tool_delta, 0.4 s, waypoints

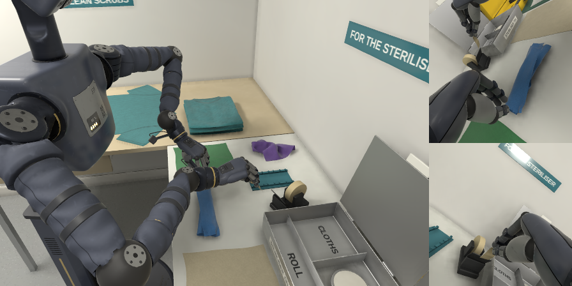R 109 589 677, 65 73 23, 68 -69 25, 0, tips 15 41 126, 21 50 125, 4 48 126, -13 47 122, -28 49 110. L -75 681 816, 14 99 -9, -81 17 57, 3, tips 15 -38 125, 21 -56 126, 4 -56 126, -13 -56 122, -28 -59 109. Base. Camera 1611, -1 56 83, 100 1 0

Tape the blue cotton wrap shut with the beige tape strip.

R511449479496495506500t501514496i499493498m500496498r500500500l500500500 L508478503504505525501t500500500i500500500m500500500r500500500l500499500 B500500500
